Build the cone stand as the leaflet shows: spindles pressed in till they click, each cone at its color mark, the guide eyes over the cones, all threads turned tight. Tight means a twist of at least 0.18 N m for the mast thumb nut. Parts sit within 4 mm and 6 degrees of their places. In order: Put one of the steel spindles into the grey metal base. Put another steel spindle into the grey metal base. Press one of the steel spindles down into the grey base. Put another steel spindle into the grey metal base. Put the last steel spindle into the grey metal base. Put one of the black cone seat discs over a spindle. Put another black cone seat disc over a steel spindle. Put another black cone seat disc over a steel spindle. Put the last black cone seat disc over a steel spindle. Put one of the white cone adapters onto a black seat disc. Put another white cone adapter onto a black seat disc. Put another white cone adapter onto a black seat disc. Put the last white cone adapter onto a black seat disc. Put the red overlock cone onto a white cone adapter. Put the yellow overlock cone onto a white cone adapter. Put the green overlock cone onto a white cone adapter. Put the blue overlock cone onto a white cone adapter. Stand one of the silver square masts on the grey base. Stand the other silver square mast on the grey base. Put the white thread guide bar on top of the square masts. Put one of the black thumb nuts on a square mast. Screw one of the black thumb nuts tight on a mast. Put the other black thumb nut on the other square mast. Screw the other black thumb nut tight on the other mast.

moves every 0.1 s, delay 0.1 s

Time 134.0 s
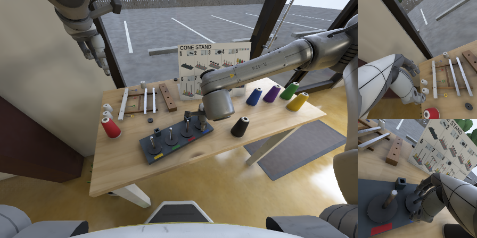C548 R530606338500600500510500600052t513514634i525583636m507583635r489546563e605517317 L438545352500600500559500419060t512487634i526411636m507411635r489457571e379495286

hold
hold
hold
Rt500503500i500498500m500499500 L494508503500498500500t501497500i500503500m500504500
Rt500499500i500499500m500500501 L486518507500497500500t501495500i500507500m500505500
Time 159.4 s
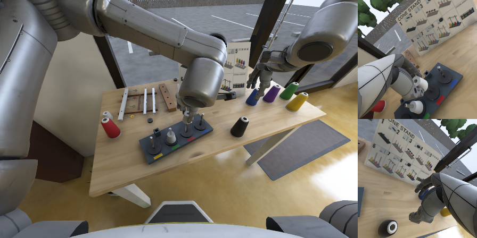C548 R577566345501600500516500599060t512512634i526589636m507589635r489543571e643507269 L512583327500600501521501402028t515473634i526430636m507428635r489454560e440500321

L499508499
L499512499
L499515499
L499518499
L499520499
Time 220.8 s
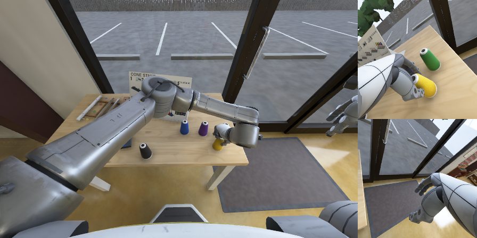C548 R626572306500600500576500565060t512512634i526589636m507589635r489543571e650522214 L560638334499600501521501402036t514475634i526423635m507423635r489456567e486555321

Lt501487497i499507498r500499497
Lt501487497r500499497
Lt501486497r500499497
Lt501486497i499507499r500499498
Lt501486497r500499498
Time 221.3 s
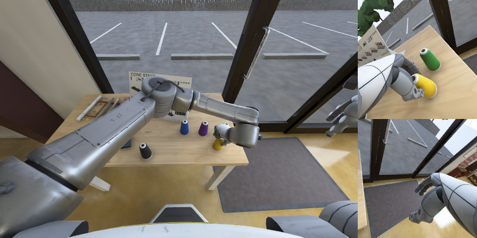C548 R626572306500600500576500565060t512512634i526589636m507589635r489543571e650522214 L560638334499600501521501402036t514475634i526423635m507423635r489455562e486555321

Lt501486497r500499499
Lt501486497r500499499
Lt501486497
Lt501486497
Lt501486497
L500494499t501486497
L500485499t501486497
L499474498500498500500t501486497
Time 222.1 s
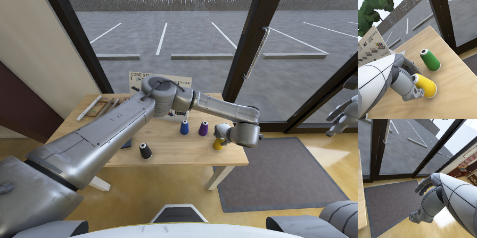C548 R626572306500600500576500565060t512512634i526589636m507589635r489543571e650522214 L560637334499600501521501402036t514475634i526423635m507423635r489454560e486555321

L499464498500497500500t501486497
L499456499500496500500t501486497
L499451499500495500500t501486497
L494449498500495500500t501486497e500461499
L486450498500495500500t501486497
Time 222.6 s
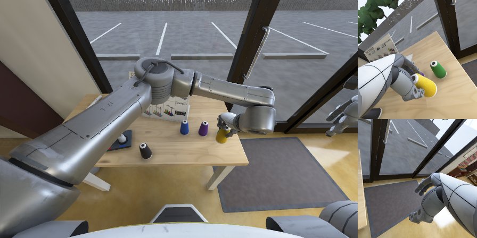C548 R626572306500600500576500565060t512512634i526589636m507589635r489543571e650522214 L560614333499600501528501404036t514475634i526423635m507423635r489454560e485542322

L474456499500495500500t500486497e482461503
L460467499499495500500t500486497e470465506
L451478499499495500500t500486497e464473507
L447488499499495501500t500486497e463473505
L445494498499495501500t500486497e462478504
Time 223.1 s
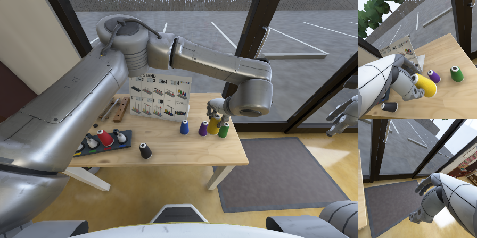C548 R626571306500600500576500565060t512512634i526589636m507589635r489543571e650522214 L544596333500600502536501407036t514475634i526423635m507423635r489454560e472522325

L445497498500494501500t500486497
L445499498500494501500t500486497
L444500498499495501500t500486497
L444500498499495501500t500486497
L444500499499494501500t500486497
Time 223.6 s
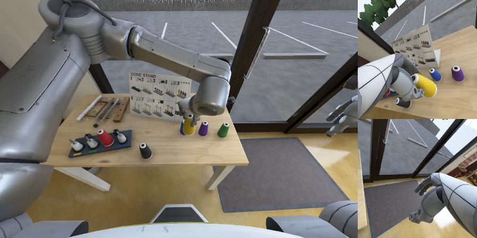C548 R626572306500600500576500565060t512512634i526589636m507589635r489543571e651522214 L512595333500600501545501411036t514475634i526423635m507423635r489454560e448514327

L444500498499494501500t500486497
L445500498500495501500t500486497
L444500498500495501500t500486497
L444500498499494501500t500486497i499508498
L444500498499494501500t500486497
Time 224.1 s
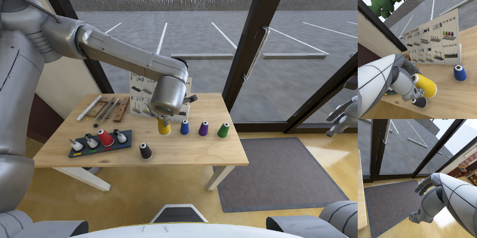C548 R626572306500600500576500565060t512512634i526589636m507589635r489543571e651522213 L486595333500600502553501415036t514475634i526423635m507423635r489454560e421512324

L445500498500495501500t500486497
L445500498500495501500t500486497
L445499497500495501500t500486497
L445499498500495501500t500486497
L445499498500494500500t500486497e455498461
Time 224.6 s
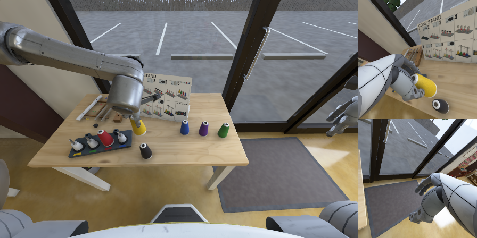C548 R626572306500600500576500565060t512512634i526589636m507589635r489543571e651522213 L453595332499600501562501421035t514475634i526423635m507423635r489454560e393512310

L446499498500494500500t500486497e458498458
L446499497500495501500t500486497e458505455
L446499498500495501500t500486497
L445499499500495500500t500486497
L445499498500495500500t500486497
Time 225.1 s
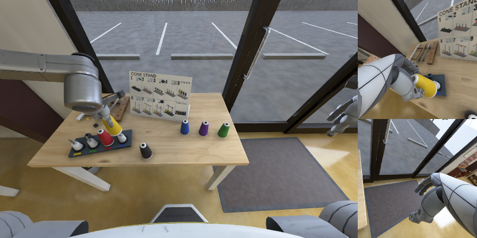C548 R627571306500600500576500565060t512512634i526589636m507589635r489543571e651522213 L427595332499600501568501427035t514475634i526423635m507423635r489454560e369513286

L446499497501494501500t500486497
L447499497501494501500t500486497
L446498498500495500500t500486497
L446499498500495500500t500486497
L446499498501495500500t500486497
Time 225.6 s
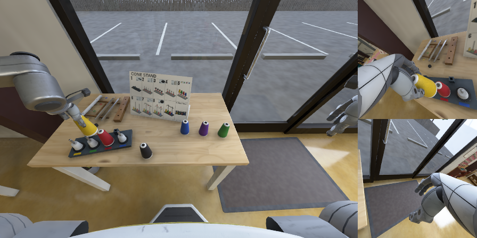C548 R627571306500600500576500565060t512512634i526589636m507589635r489543571e651522214 L395595332500600500576500435035t514475634i526423635m507423635r489454560e356515259

L447499498501495501500t500486497
L448500498501495501500t500486497
L452507498500495500500t500486497
L460516498500495500500t500486497
L472521499501496501500t500486497
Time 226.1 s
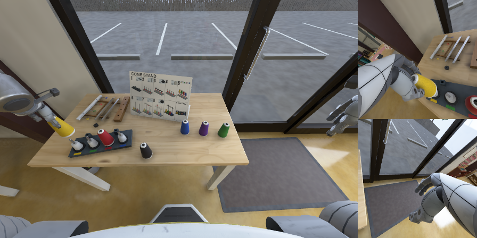C548 R627571306500600500576500565060t512512634i526589636m507589635r489543571e652522214 L369596331500600500581500441035t514475634i526423635m507423635r489454560e353517242

L487521500501497501500t500486497
L497517499t500486497
L501511499t500486497
L501506499t500486497
Lt500486497
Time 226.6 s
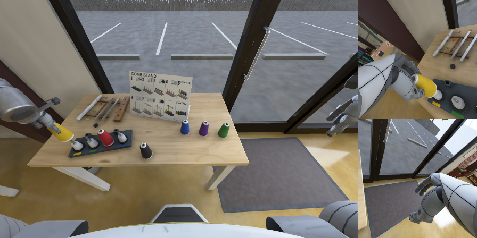C548 R627571306500600499576500565060t512512634i526589636m507589635r489543571e652522214 L361606331499600500584501445035t514475634i526423635m507423635r489454560e352519244

Lt500486497
Lt500486497
Lt500486497
Lt500486497
Lt500486497
L502499499t500486497
Lt500486497
Lt500486497
Lt500486497
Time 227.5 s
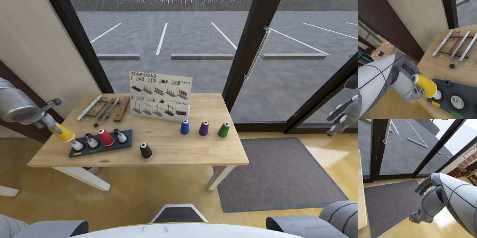C548 R627571306500600500576500565060t512512634i526589636m507589635r489543571e652522214 L362607331499600501584501445035t514475634i526423635m507423635r489454560e353519245

Lt500486497
Lt500486497
L500501498t500486497
L500503497t500486497
L500504497t500486497
L500504497t500486497
L500505498t500486497
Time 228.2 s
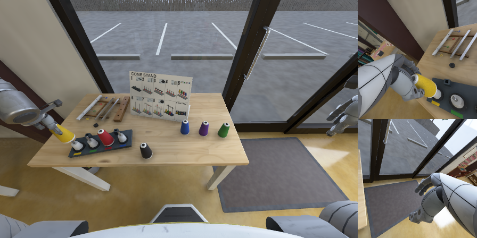C548 R627571306500600500576500565060t512512634i526589636m507589635r489543571e652522214 L362609331499600501584501445035t514475634i526423635m507423635r489454560e352519245

L501506499t500486497e501498506
L501507499t500486497
L500507499t500486497
L500511499t500486497
L500514499t500486497
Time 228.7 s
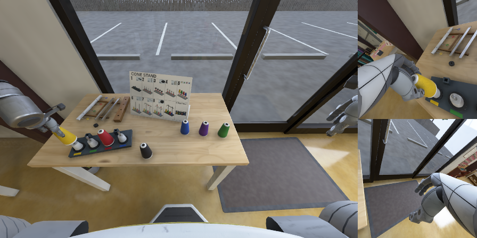C548 R627571306500600500576500565060t512512634i526589636m507589635r489543571e652522214 L362613330499600501584501445035t514475634i526423635m507423635r489454560e353519247

L500518499t500486497
L500520499t500486497
L501520499t500486497
L500518499t500486497
L500516498t500486497
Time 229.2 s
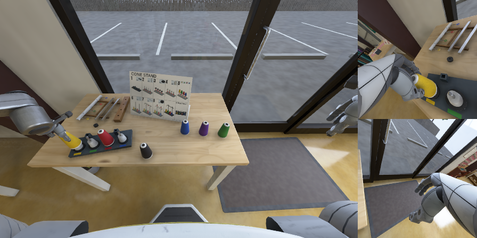C548 R627571306500600500576500565060t512512634i526589636m507589635r489543571e652522214 L362623331499600501584501445035t514475634i526423635m507423635r489454560e353521253

L500512499t500486497
L501508499t500486497
L501504499t500486497
L500501499t500486497
L500500499t500486497
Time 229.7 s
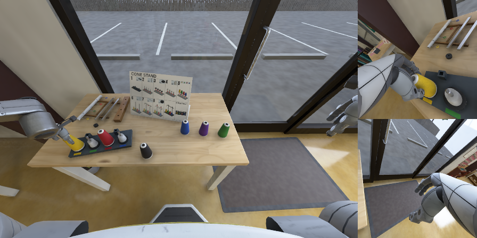C548 R627571306500600500576500565060t512512634i526589636m507589635r489543571e652522214 L362630331499600501584501445035t514475634i526423635m507423635r489454560e353524256

Lt500486497
Lt500486497
Lt500486497
Lt500486497
Lt500489498i499506499m500505499
Lt500496500i500502500m500502500
Lt500501500i500499500m500499500
hold
Li500499500m500499500
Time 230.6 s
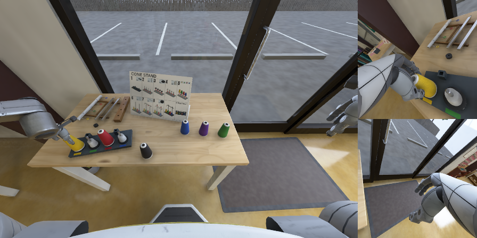C548 R627571306500600500576500565060t512512634i526589636m507589635r489543571e652522214 L362630331499600501584501445038t514477634i526422635m507422636r489454560e353524257

Lt500501500i500499500m500499500
Lt500503500i500497500m500497500
L500500499t499506500i500495500m500495500r500501503
Lt499504500r500502506
Li499498500r500503507
Li499499500r500502507
hold
